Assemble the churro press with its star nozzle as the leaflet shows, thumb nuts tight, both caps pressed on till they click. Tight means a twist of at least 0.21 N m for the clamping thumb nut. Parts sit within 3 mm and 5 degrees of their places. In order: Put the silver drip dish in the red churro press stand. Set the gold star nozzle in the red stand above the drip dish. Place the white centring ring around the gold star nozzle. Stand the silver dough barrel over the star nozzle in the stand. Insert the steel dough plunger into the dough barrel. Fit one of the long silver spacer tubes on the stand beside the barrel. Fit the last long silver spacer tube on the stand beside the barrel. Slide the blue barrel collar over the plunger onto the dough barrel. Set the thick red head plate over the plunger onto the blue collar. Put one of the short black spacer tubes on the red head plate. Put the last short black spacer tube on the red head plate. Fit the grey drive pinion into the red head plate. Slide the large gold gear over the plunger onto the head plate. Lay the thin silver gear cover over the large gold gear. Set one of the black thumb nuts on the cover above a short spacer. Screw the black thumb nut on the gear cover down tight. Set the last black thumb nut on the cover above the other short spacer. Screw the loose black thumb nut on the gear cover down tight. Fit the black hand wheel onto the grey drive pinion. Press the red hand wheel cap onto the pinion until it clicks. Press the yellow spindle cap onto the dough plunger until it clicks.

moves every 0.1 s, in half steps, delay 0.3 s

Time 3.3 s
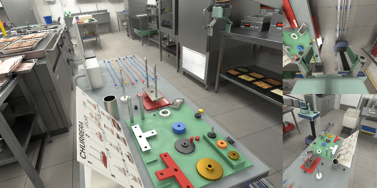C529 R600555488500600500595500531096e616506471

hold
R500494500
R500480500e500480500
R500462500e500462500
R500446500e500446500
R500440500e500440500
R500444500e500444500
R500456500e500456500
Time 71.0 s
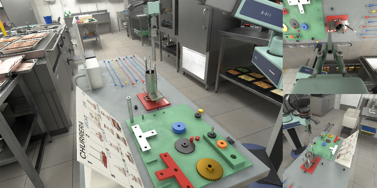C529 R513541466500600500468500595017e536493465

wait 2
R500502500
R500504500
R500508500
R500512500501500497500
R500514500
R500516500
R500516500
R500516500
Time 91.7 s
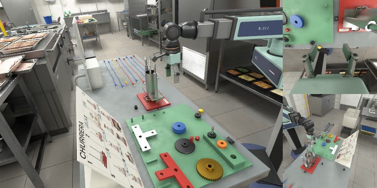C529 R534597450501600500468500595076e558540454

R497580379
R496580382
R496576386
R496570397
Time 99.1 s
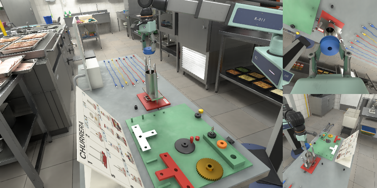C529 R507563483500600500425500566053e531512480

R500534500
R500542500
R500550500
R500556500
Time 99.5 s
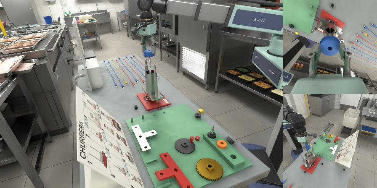C529 R507567483501600500425500566053e531515479

R500558500
R500558500
R500558500
R500558500
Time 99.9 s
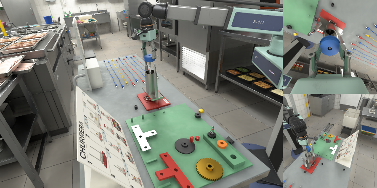C529 R507574483501600500425501566053e531521479

R500554500
R500546500
R500534500
R500526500
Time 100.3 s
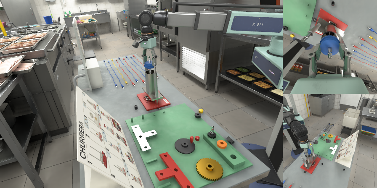C529 R507584483501600500425501566053e531529479

R500520500
hold
hold
R500502500
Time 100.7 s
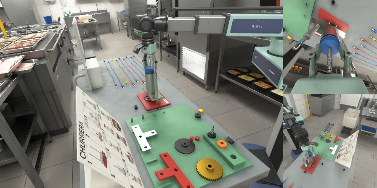C529 R507590483501600500425501566053e531535479

hold
hold
R500500500500500500515
hold
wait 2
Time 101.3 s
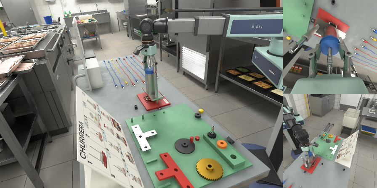C529 R507592483501600500425500566053e531537479

hold
hold
hold
hold
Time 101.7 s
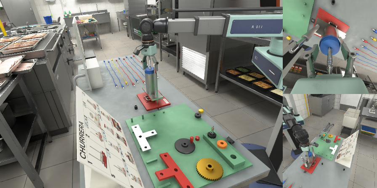C529 R507592483501600500425500566068e531537479

R500486500
R500468500
R500434500
R501404497
R500378489
R503370477500496500482
R504390450501478502500
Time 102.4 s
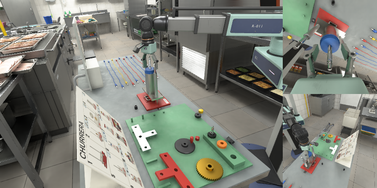C529 R507588483501600500425500566068e531533479

R506424423500456504500
R506472395499434507500
R507512375499420507500
R509542365499416507500
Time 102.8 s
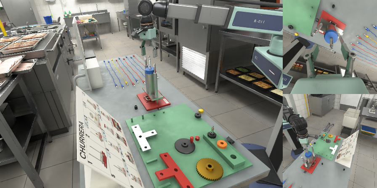C529 R507568480500600500423500564067e531517477

R510558363500416509500
R510566363500418509500
R510568363500418511500
R509568361502418510500
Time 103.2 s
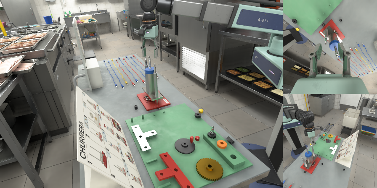C529 R508567462497600500405497530050e534515462

R509568361504418509500
R509568361504420509500
R510570363505420511500
R510570363505420511500
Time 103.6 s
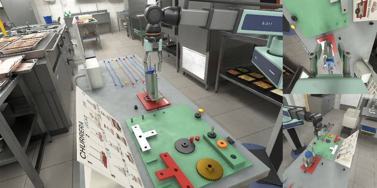C529 R509578440492600498402492485050e538525444

R510568363505420511500
R509568361507420510500
R509568361507420512500
R509568361507420512500
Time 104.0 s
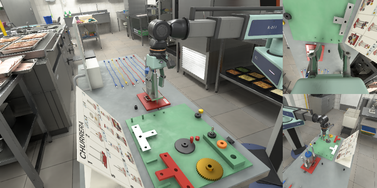C529 R511589417488599497418488443050e541534426

R510568363510420513500
R510568363510420513500
R510570363512420512500
R509568361512420512500
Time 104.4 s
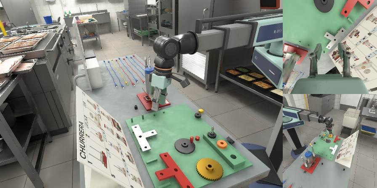C529 R512600395484599495452488413050e544544408

R510568363512422512500
R508564368512424512500
R508560379512430512500
R506548404509446511500
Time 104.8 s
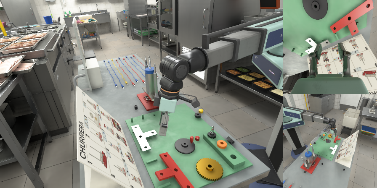C529 R513611373480598493494492400050e546554389

R505534432508462508500
R503518462504478505500
hold
hold
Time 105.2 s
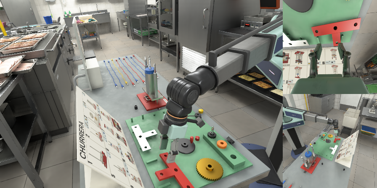C529 R514620353477597492533500406050e548563373

hold
hold
hold
hold
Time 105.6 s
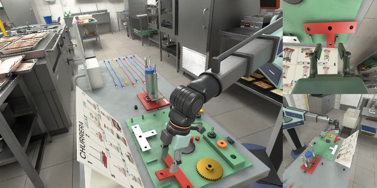C529 R514623349475597492542503409050e548565368

R500508500
R500518500
R500532500498502501500
R499542498
R500548500
R500548500
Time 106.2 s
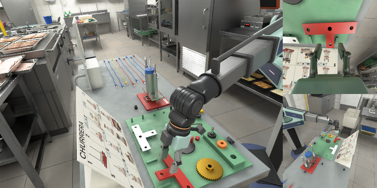C529 R515624349475597491542503409050e548566368

R500542500
R500534500
R500520500
hold
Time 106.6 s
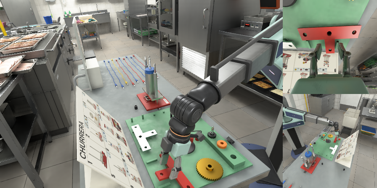C529 R514632349475596491541502409050e548572369

hold
R500502500500500500460
R500500500500500500460
R500500500500500500460
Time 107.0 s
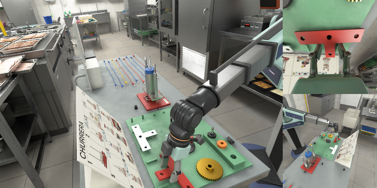C529 R514635349475596491541502409050e548575368

hold
R500500500500500500463
hold
hold
hold
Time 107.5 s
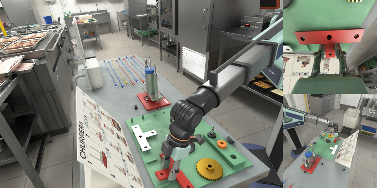C529 R514635349475596491541502409032e548576369

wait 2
R501488502499502498500
R500476509497506499500
R501458537494524496500
R501444567490544491500
R500430596486562489500
R500426609485570487500
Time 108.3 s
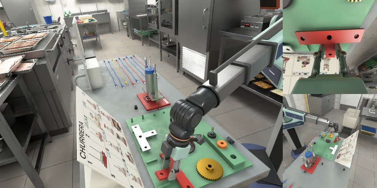C529 R514634349475596491541501409031e548575369

R501424613485574487500
R500426616488576488500
R501428617488578488500
R501428617488578488500
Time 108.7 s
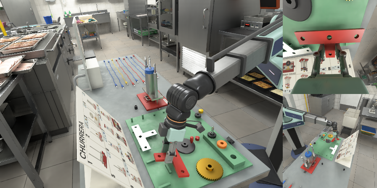C529 R514625361478597491513494401031e548566380

R501426617488578488500
R500426616488578488500
R498426616488578488500
R500428616489578490500
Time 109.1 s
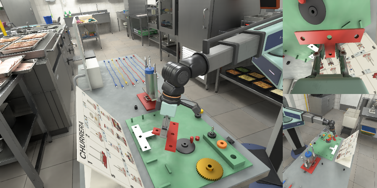C529 R515614380481598492471487405031e548556396

R500428616491578489500
R500428616491578489500
R500426616492578491500
R499426618493578490500
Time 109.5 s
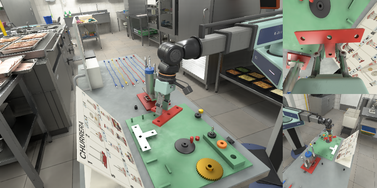C529 R514602398484598493433484428031e547546411

R501426617493578490500
R501428617493580490500
R500428616493580490500
R500426616494580492500
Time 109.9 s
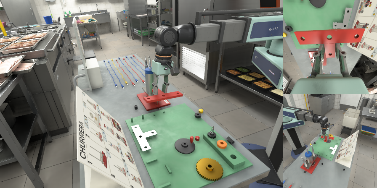C529 R515591417487599495408486464031e546536426

R500426616496578491500
R498426616497578493500
R498428616497578493500
R498428616497580493500
